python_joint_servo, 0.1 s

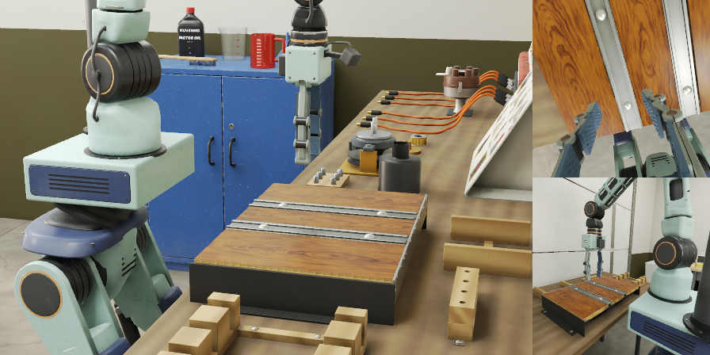R joints 20 4 29 129 -2 48 11, 362 51 181, 0 0 -100, 0 -100 0, 60. Torso joints 388. Base. Camera 712 -1355 521, -28 92 -26, 96 29 0
arm.servo_j([0.344, 0.061, 0.509, 2.253, -0.037, 0.837, 0.188])
arm.gripper.move(0.060)
torso.move(0.388)
base.move(0.000, 0.000, 0.000)

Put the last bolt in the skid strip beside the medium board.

arm.servo_j([0.344, 0.060, 0.505, 2.193, -0.035, 0.897, 0.180])
